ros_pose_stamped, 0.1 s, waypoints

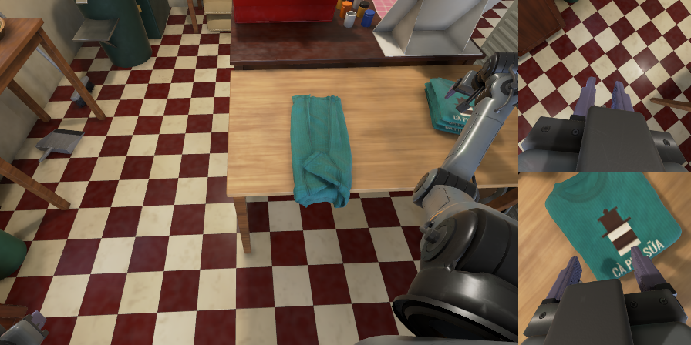R 65 -955 896, 2 -53 -85, -100 -4 0, 79. L 555 223 883, 57 -2 -82, -10 -99 -5, 28. Base. Head -52 58. Camera 202 -54 1446, 33 -42 -85, -79 -62 0
right_pose: {position: {x: 0.0647, y: -0.9554, z: 0.8955}, orientation: {x: 0.692, y: -0.666, z: 0.200, w: 0.192}}
right_gripper: {position: 0.0786}
left_pose: {position: {x: 0.5554, y: 0.2232, z: 0.8826}, orientation: {x: -0.952, y: 0.056, z: -0.301, w: 0.009}}
left_gripper: {position: 0.0285}
base: {forward: 0.0000, left: 0.0000, turn_left: 0.000}
head: {pan: -0.908, tilt: 1.011}

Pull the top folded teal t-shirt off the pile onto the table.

right_pose: {position: {x: 0.0640, y: -0.9578, z: 0.8942}, orientation: {x: 0.691, y: -0.667, z: 0.200, w: 0.195}}
left_pose: {position: {x: 0.5554, y: 0.2232, z: 0.8825}, orientation: {x: -0.952, y: 0.050, z: -0.303, w: 0.003}}
head: {pan: -0.903, tilt: 1.011}
